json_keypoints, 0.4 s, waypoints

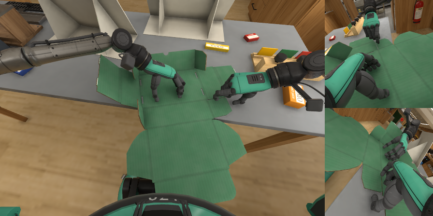R 415 -226 10, 2 20 -98, 9 98 20, 36, tips 15 12 113, 15 82 114, 6 44 74, -10 41 66, -21 39 60. L 431 -20 21, -37 -15 -92, -18 98 -8, 67, tips 15 -6 125, 21 -88 126, 4 -88 125, -12 -89 122, -27 -91 109. Base. Head 0 47. Camera 186 1 394, 47 0 -88, 0 -100 0
{"right": {"points": [411.9, -250.2, 127.3, 412.3, -253.6, 4.1, 417.2, -198.7, 15.5], "thumb": [15.1, 11.6, 112.7], "index": [14.7, 82.2, 113.6], "middle": [6.4, 43.7, 74.2], "ring": [-9.8, 40.6, 66.1], "little": [-21.1, 38.7, 59.8]}, "left": {"points": [475.7, -2.4, 131.2, 423.0, 22.5, 17.6, 439.1, -63.0, 24.9], "thumb": [15.4, -5.6, 124.7], "index": [20.8, -87.5, 125.5], "middle": [3.9, -88.3, 125.3], "ring": [-12.4, -88.9, 121.7], "little": [-27.5, -90.7, 108.6]}, "base": [0.0, 0.0, 0.000], "head": [0.001, 0.819]}

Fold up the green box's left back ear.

{"right": {"points": [412.7, -235.1, 124.3, 412.1, -238.6, 0.8, 417.3, -181.8, 12.9], "thumb": [15.8, 9.7, 113.4], "index": [14.7, 82.3, 113.7], "middle": [6.4, 43.7, 74.3], "ring": [-9.9, 40.7, 65.4], "little": [-21.2, 39.2, 59.4]}, "left": {"points": [476.3, -1.7, 113.3, 422.8, 19.9, 0.8, 436.9, -58.6, 7.5], "thumb": [13.5, -13.0, 125.1], "index": [20.8, -83.5, 125.5], "middle": [3.9, -85.8, 125.3], "ring": [-13.4, -89.6, 121.7], "little": [-27.3, -90.9, 109.1]}, "head": [0.003, 0.818]}
